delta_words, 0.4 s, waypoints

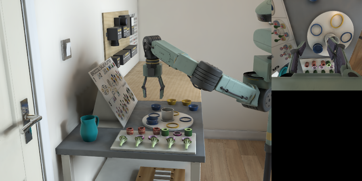R 70 415 1439, 0 100 0, 98 0 -22, 68. Base. Camera 545, -1 26 96, 100 3 0

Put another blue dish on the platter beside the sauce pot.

R right 16 down 12 away 111 tipaway 0 B500500500
